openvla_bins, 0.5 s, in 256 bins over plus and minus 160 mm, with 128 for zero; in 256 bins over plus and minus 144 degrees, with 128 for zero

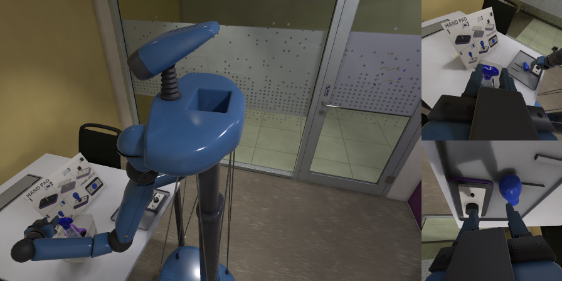R -411 371 1577, -3 50 87, -100 2 -5, 56. L -697 348 1093, -20 -16 97, 98 -12 18, 36. Base. Camera 1281, 0 -83 -56

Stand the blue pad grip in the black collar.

98 153 121 144 119 124 151 128 128 128 128 128 128 97 128 128 128
